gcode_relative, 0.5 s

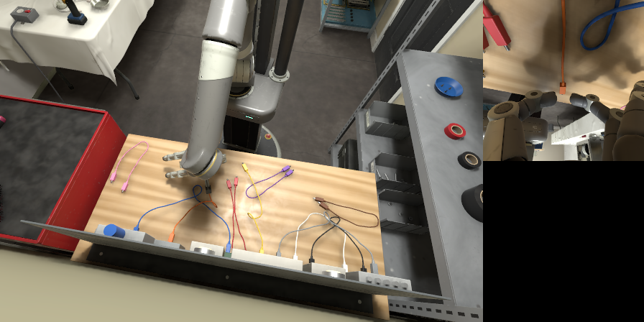R 416 -11 886, -37 -24 -90, 48 -88 4, 21, tips 0 -23 158, 30 124 158, 0 21 160, -30 125 157. Base. Camera 760 216 1666, -45 -11 -89, -30 95 3

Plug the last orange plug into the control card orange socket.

G91 G1 X-5.9 Y-2.4 Z-24.8 A-1.9 B2.6 C-0.1 S20.6
